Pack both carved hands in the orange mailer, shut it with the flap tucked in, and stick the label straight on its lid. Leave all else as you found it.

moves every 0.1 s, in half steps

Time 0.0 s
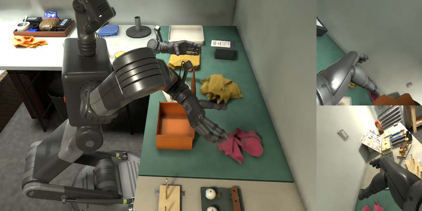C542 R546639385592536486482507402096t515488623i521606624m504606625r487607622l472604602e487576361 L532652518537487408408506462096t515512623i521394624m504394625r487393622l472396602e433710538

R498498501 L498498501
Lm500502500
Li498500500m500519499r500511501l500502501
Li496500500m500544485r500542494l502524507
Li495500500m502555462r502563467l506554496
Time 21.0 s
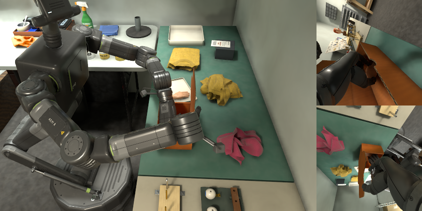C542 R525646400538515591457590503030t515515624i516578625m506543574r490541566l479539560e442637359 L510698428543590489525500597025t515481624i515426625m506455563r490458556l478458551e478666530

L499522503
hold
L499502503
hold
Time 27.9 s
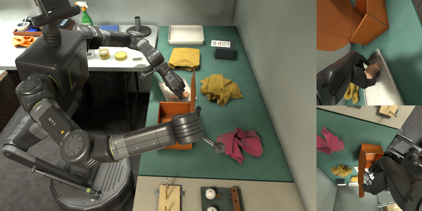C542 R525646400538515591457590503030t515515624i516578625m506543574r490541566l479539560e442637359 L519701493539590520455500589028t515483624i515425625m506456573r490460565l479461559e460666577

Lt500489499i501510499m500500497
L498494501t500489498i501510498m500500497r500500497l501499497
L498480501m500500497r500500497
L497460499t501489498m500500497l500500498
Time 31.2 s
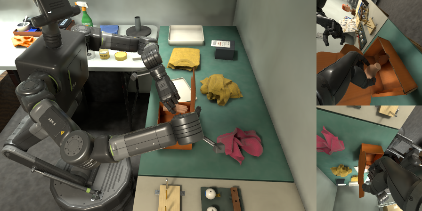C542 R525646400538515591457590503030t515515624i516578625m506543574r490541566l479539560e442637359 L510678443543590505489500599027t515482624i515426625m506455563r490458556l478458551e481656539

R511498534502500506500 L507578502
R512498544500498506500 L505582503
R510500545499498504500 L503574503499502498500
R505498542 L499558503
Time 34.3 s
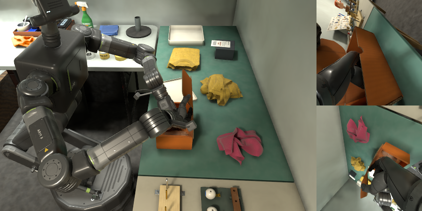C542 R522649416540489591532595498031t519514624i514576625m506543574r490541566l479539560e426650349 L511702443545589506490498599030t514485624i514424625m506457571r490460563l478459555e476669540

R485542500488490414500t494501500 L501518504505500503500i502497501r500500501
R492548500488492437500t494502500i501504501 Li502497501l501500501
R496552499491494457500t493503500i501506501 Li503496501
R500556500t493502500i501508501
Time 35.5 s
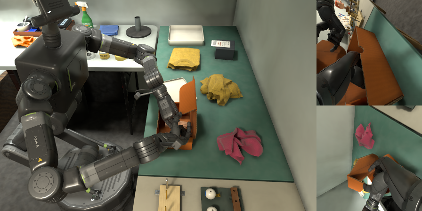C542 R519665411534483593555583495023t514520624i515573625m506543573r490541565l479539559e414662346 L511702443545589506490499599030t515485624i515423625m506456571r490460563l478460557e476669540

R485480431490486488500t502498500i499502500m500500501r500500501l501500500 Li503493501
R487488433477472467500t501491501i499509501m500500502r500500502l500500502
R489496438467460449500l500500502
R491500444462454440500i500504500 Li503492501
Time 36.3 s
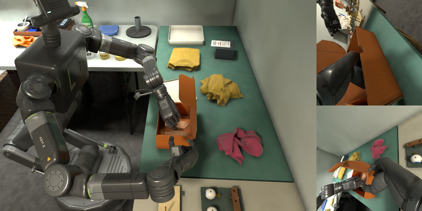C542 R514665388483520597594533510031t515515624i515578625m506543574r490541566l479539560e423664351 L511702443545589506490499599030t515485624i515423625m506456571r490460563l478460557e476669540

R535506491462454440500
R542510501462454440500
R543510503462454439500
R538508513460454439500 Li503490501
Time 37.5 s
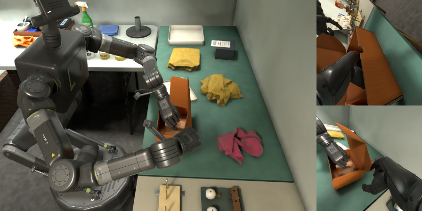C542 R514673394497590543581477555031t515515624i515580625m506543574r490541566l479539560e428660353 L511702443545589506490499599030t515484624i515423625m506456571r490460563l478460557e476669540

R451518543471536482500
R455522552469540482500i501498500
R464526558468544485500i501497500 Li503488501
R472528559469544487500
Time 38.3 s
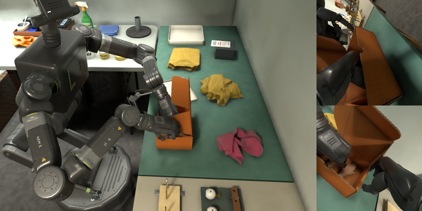C542 R505683410525597506595474515030t515515624i515577625m506543574r490541566l479539560e417664348 L511702444545589506490499599030t515484624i515422625m506456571r490460563l478460557e476669540

R502526506498508501500
R501526504499506503500 Lt500501500i503488501
R501526502
hold
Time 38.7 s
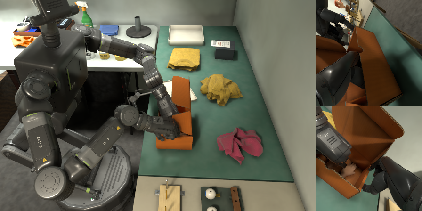C542 R505684410528596505595472512031t515515624i515578626m506543574r490541566l479539560e417666349 L511702444546589506490498599032t515485624i515421625m506456571r490460563l478460557e476669540

Ri501499500
L499520498i503490501
L499514498505500503500t500502500i503488500
R502524499 L496486501503500495500
R502526499 L490454503500500485500i503488500
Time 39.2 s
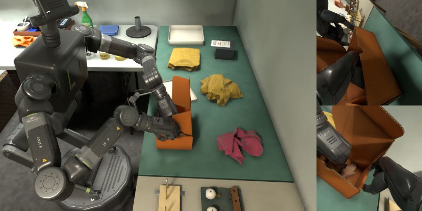C542 R505685410528596506595472512031t515515624i515579625m506543574r490541566l479539560e416666349 L511701444546589507489498599034t515486624i515418626m506456571r490460563l478460557e476669540

R502526499 L483420505497500471500i500501500
R502528499 L469408510495500464500i498508500m500500501r500500501l501500501
L465414534490494469500i498509500m500500502r500500502e502480533
L468426565484488482500m500500502l500500502e492486561
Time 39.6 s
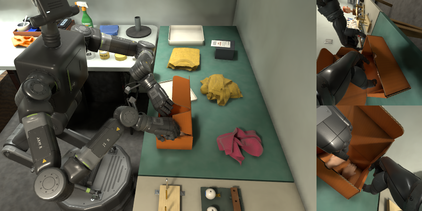C542 R505685410529596506595471512031t515515624i515579625m506543574r490541566l479539560e416666349 L505683446564576504488505599036t515487624i516417626m506457572r490460564l479461558e477665544

L488444594476484505500i499503500m500500502e477490593
L507464609474482529500r500500501
L526478616470480545500
Ri501498501 L532486609470482551500
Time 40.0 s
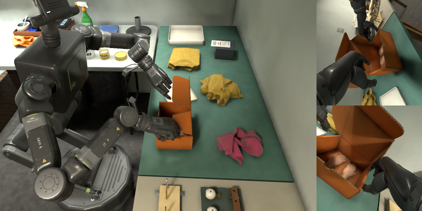C542 R505685410529596506595471512031t515515624i515579625m506543574r490541566l479539560e416666349 L504675467553585497474520594034t515487624i515419626m506457574r490460566l478461559e470663566

L539488599470482551500
L544488587472482551500
L555492562472482551500
R502528499 L566494542470482551500
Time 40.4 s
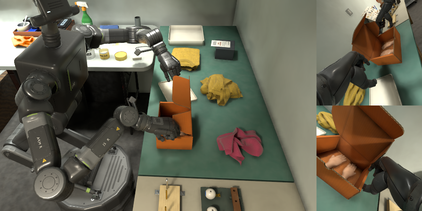C542 R505685410529596506595471512031t515515624i515579625m506543574r490541566l479539560e416666349 L512673485521596482454526585034t515487624i515420626m506457574r490460566l478461559e461660580

L575494527470482551500
L577496518471484549500
L576498508471484549500
L574498502470482551500
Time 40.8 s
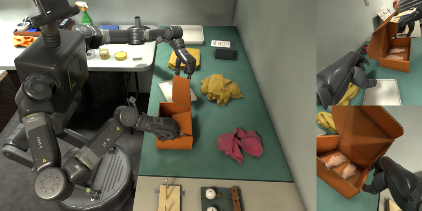C542 R505685410529596506595471512031t515515624i515578625m506543574r490541566l479539560e416666349 L526671488489592462435523572034t515487624i515420626m506457574r490460566l478461559e464661575

L571502486470482551500
L569504472472482551500
L564506457471482549500
Ri500498500 L559506448473482546500
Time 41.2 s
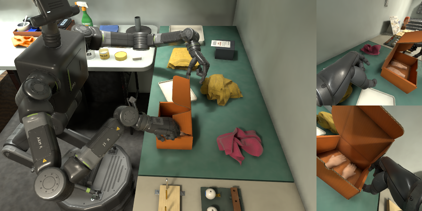C542 R506685410529596506595471512031t515515624i515578625m506543574r490541566l479539560e416666349 L537671484467575443422512561034t515487624i515420626m506457574r490460566l478461559e472662561

L540506439480486536500
L514502437488490523500e514498458
L484502455493494504500e496510499
L461502477497498490500
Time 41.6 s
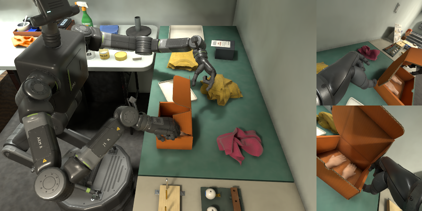C542 R506685410529596506595471512031t515515624i515578625m506543574r490541566l479539560e416666349 L542670470458558431415502553034t515487624i515420626m506457574r490460566l478461559e475663552

Rt500501500i501499501 L450506493499500484500
L448502493498500480500
L447500485498500473500t500501500
L450496476497500465500
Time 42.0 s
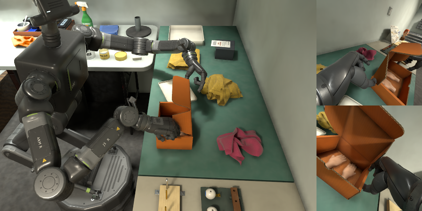C542 R506685410529596506595471512031t515515624i515578625m506543574r490541566l479539560e416666349 L531671468467563430417515553031t515484624i515420626m506457574r490460566l478461559e469669561

L460490466497500457500t500503500
L472486458497500451500t500504500
L489482459496500453500t501504500
L499482463497500457500
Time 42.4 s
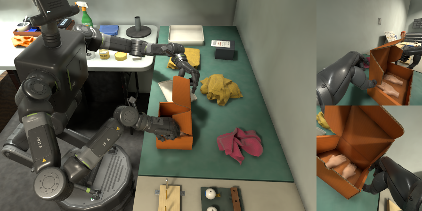C542 R505685410529596505595471512031t515515624i515579625m506543574r490541566l479539560e416666349 L526669462486569429425539553035t514488624i515420626m506457574r490460566l478461559e466673563

R502528499501500510500 L480500475499502465500t502499501
R502528499505500511500 L453518485504504474500t502497501
R501528497510498512500 L452526494507506487500t502497501
R501528497514498512500 L465520496507508502500t502496500i501505500
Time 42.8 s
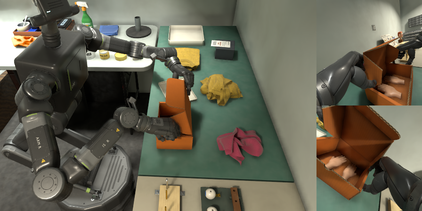C542 R505685410529595510595470511031t514515624i515579625m506543574r490541566l479539560e415666348 L520670458502571430437555555037t514489625i514417625m506457574r490460566l478461559e463675565

R503528495525496513500t501500500 L475520495507510508500t502488499i502514499m500500498r500500498l501500499
R503530495534496515500 L482520497509512510500t503478496i503525496m500500497r500500497l501500497
R503530495536494514500t502500500i501498501 L485522500511512509500t503473494i503530494m500500497
R501530497533496513500 L490520503511512509500t502487497i502518497m500500497r500500497e509486501
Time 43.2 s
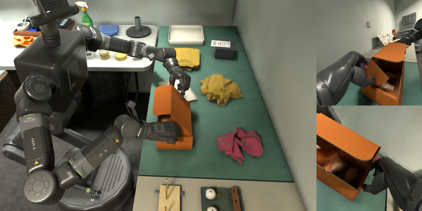C542 R506685410526592528595470508031t514515624i515579625m506543574r490541566l479539560e409666346 L515672457494575434439550561021t514477623i515426625m506456572r490460564l479460557e464675566

R502528499525496513500i501497501 L494516508510512512500t501494499i501511498m500500497r500500497l500500498
R503528501514498512500 L497512511510512512500t501504501i500503500m500500497l500500498
Ri500497500 L499508511i500502500m500500497r500500497l500500498
Ri499497500 Lt502503501i500502500m500500497r500499498l500499498
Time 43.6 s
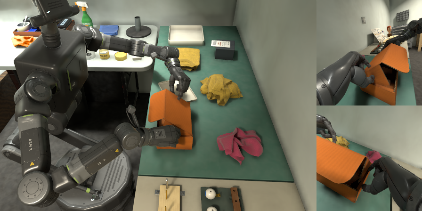C542 R506685409524587543595470506031t515515624i516578626m506543574r490541566l479539560e406665345 L513675459485578439442542569016t514474623i515430625m506456568r490460560l479460555e465672565

Lt502503501i500501500m500499498
Lt500503501i500501500m500499500l500499500
R499522504t501498500i498499500 L503504503501500504500t500503501i500500501m500500502r500499501l500500501
R496494493499500504500i498500500e498484492 L505502503503500510500t500504501i500497501m500501508r500501507l500502506
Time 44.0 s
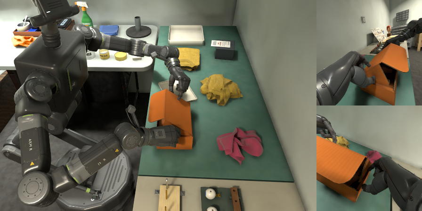C542 R506685409524587543595471506031t515515624i516579626m506543574r490541566l479539560e406665345 L513675459484578440442542570021t515477624i515428625m506456567r490459559l478459554e465672565

R490462480498500501500t502497501 L505500503502500514500t500509500i500490500
R482430468494492494500t501498500 L503498501503500518500i500490499
R470416465484482490500i501501500 L498492501503500518500i500491499
R459416471472470486500t499501500 L496492501503500518500
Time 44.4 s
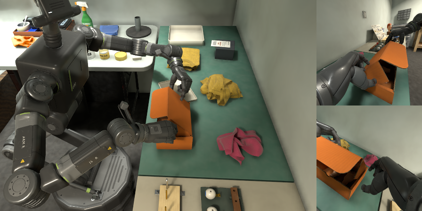C542 R501672403525589538593467516034t516512624i515579626m506543574r490541566l479539560e402657341 L514674459474577441437532570034t515486624i515416625m506457574r490460566l478461559e467671564

R456418480465462482500 L500496500503498516500i500498500
R456428493462458478500 L501498502503498516500
R459438509462456478500 L501496502503500518500i500501500
R462450527462456478500 L501496502503500518500i500502500
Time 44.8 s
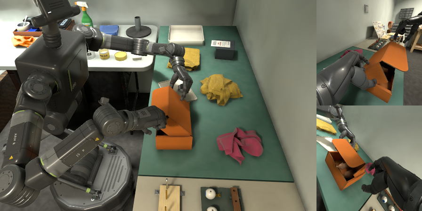C542 R493659401530593523580463547033t515513625i515580626m506543574r490541566l479539560e398649338 L514674459466575443433524571036t515486624i515415625m506457574r490460566l478461559e469669562

R466458544462456478500 L501498502503498516500i500503500
R468468565462456478500 L499498503i500504501
R470478577462456478500 Li500504501
R472484584462458478500 Li500505501
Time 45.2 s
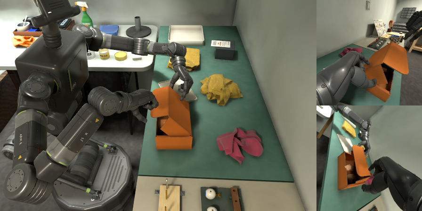C542 R487652412539592508554470578033t515513625i515580626m506543574r490541566l479539560e406649340 L514673459461573443431518570035t515487624i515417626m506457574r490460566l478461559e470668561

R475486587461458477500
R481492594461456477500 Li500504500
R491504597464458480500 Li500504499
R505520597467464483500
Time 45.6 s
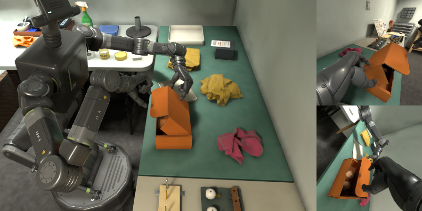C542 R484652433555584497520491598033t515513625i515580626m506543574r490541566l479539560e425650348 L514673459462573443431518570033t515486624i515420625m506457574r490460566l478461559e470668562

R517530587474472485500e580504555
R519528567482480489500
R512518546489486493500
R506510527494492495500
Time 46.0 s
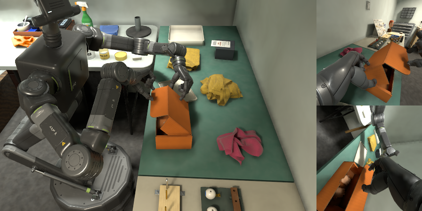C542 R488657445561579495506502600033t515513625i515580626m506543574r490541566l479539560e438651358 L514674459462573443431518570033t515486624i515421625m506457574r490460566l478461559e469668562

R502504512 Li500501500
hold
Li499500500
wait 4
R500500500 L497500497i501500500
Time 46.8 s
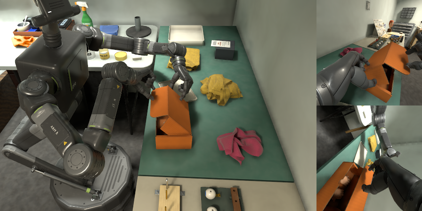C542 R488657446561579495506502600033t515513625i515580626m506543574r490541566l479539560e439651359 L514674459462573443431518570033t515486624i514421625m506457574r490460566l478461559e469668562

R499500498
Li501499501
hold
hold
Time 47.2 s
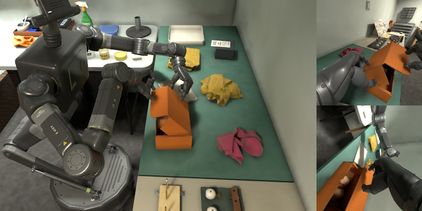C542 R489657446561579495506502600033t515513625i515580626m506543574r490541566l479539560e439651359 L514674459462573443431518570033t515486624i515419626m506457574r490460566l478461559e469668561

R493512498499496496500 L497502499502500512500
R489528497498492492500 L497504499505498522500
R491540497498494488500 L504508499505500524500
R495542497500498485500 L510510497505502522500i499501499
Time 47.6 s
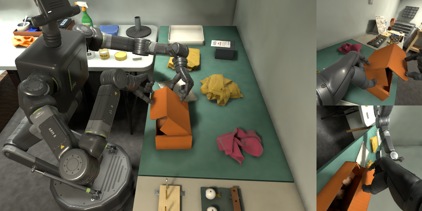C542 R487663445566575496502503600033t515513625i515580626m506543574r490541566l479539560e436655357 L514675459452568445429507570034t515486624i516419626m506457574r490460566l478461559e471668560

R502542499499498484500 L512512498503504518500
R510538499499500484500 L513510500502504514500
R519534500501500483500i500500499 L509508501500504508500
R527532500499500484500 L502504499
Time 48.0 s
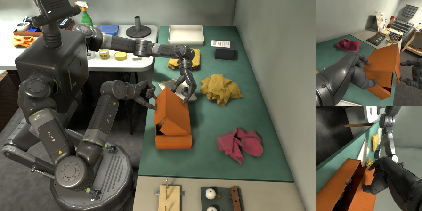C542 R491671445575566497502502600033t515513625i515580625m506543574r490541566l479539560e431661355 L516677459445564447431501572033t515486624i515419625m506457574r490460566l478461559e473667555

R531532499500500485500 L496504501
R527528498500500485500 L494504500
R515526500499500490500 L492506500
R502526499500500494500 L489510499
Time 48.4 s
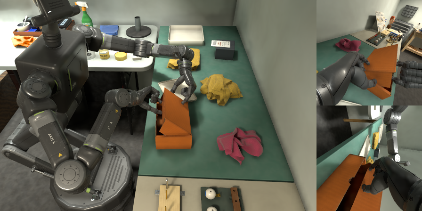C542 R495677445580560496502503600034t515513625i515580625m506543574r490541566l479539560e428666355 L516677459446564446431501572034t515486624i515419625m506457574r490460566l478461559e472668555

R492522500 L487512500i500502500
R485520500499500498500i500500501 L487514500
R485512500t500500499 L487514500
R485504500 L487516498503500503500i500503501
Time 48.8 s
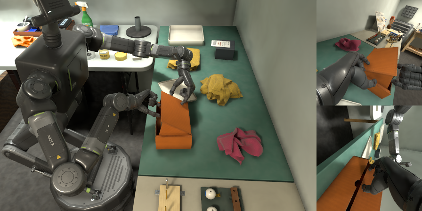C542 R493681445581559496502503600033t515514624i515580626m506543574r490541566l479539560e425669355 L515678459446564446430502572034t515486624i515417625m506457574r490460566l478461559e471669556

R479488498500500506500 L487514498504502507500i499504501
R471472494502500512500 L486516496505502511500i499505501
R476458489500500515500t500500501 L486516496
R489454485502500518500 L489518497i499505500
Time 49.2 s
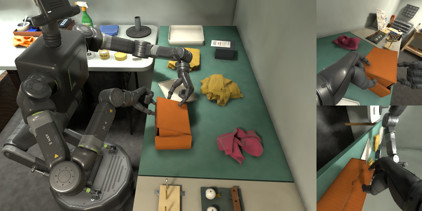C542 R488676444577564497502503600033t515513624i515580626m506543574r490541566l479539560e425665353 L513680459444563446430498572033t515486624i516420626m506457574r490460566l478461559e471670556

R512468484500500521500 L492516500
R532488482500502519500 L494514500
R533514484501500516500
R525534486500500515500 Li499502499
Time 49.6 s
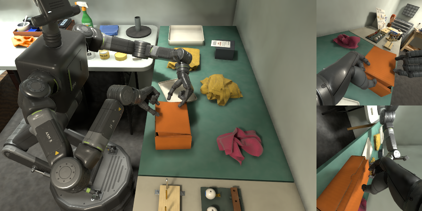C542 R493674440567574497502503600033t515513625i515580626m506543574r490541566l479539560e428660353 L513681459443563447430498572033t515486624i516421626m506457574r490460566l478461559e471670556

R513542489 L496502499i498502499
R505540494 L496496501
R499532496500500500500 L496488501
R497524499 L498480501i501499500
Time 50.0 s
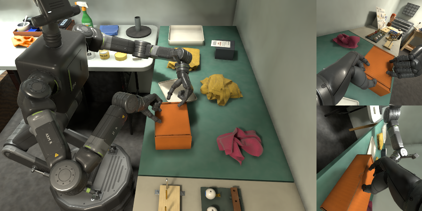C542 R495682439565576497502503600034t515514625i515581626m506543574r490541566l479539560e426663353 L512681459443563447431497572032t515486624i514422625m506457574r490460566l478461559e471670556

R498512501 Li501498500
Ri501499500 Li501498500
R500506500
Rt500500499
R500502500t500502500i501497500 L499494503t500497500i500503500e503490503
